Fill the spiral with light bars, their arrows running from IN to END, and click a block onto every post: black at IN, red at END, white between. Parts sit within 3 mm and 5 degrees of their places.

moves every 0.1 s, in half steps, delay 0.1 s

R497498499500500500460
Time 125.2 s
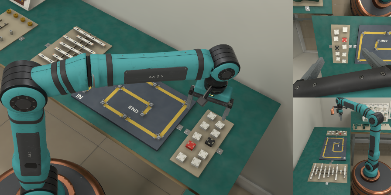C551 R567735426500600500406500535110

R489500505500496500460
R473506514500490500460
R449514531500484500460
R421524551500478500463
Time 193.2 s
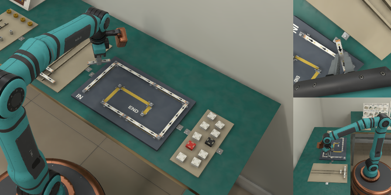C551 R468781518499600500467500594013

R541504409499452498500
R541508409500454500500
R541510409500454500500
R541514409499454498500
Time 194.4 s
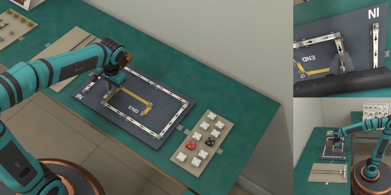C551 R483788487500600500417500556013

hold
hold
R499506498
R499514498
R499522498
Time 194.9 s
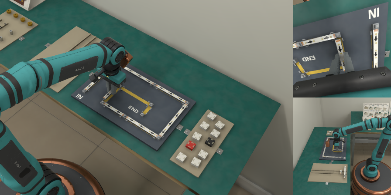C551 R483788487500600500417500556013

R497522499
R497518499
R499514498
hold
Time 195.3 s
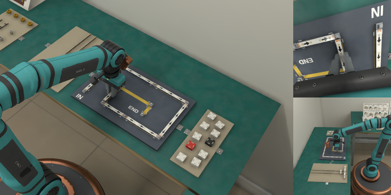C551 R483792487500600500417500556013

hold
hold
hold
R499498498500500500510
hold
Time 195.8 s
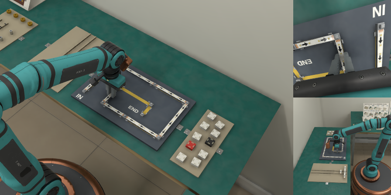C551 R483793487500600500418500557014

hold
hold
R499488498
R499470498
R494458501500494500500
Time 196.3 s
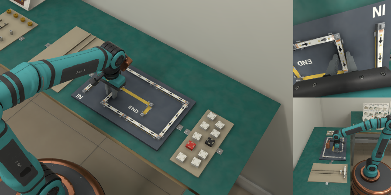C551 R483792487500600500418500557023

R483458503500484500500
R463466509500472500500
R443470514500464500500
R425474520500458500500
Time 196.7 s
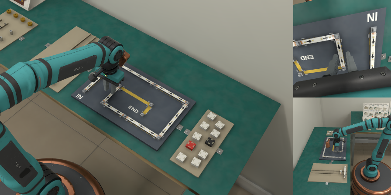C551 R481786487500600500413500550023

R418478522500454500500
R414482524501454502500
R414486524501454502500
R414488524501454502500
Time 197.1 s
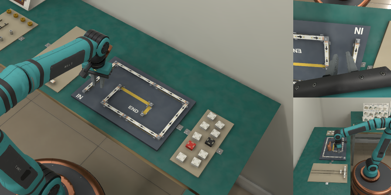C551 R466782492501600500403501523023

R414490524501452502500
R413492523501452502500
R413494523501454502500
R411498524501454502500
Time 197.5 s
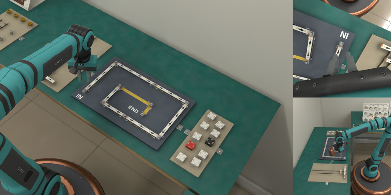C551 R451781496501600500400501495023

R412500525501454502500
R412502525501454502500
R414502524501454502500
R413504523501454502500
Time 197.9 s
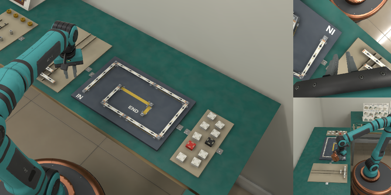C551 R438781500501600500404501471023

R413506523501454502500
R413508523499454503500
R414510524499452503500
R416514523498452501500
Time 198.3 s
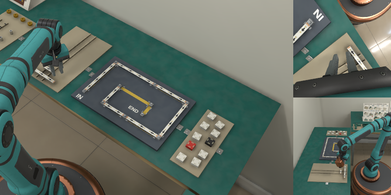C551 R422782505501600500418500443023

R420516523501454502500
R433518517501458502500
R452518513501466502500
R469514507501476502500
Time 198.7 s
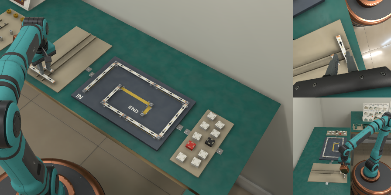C551 R409785509500600500436500423023

hold
hold
hold
R500498500500500500500
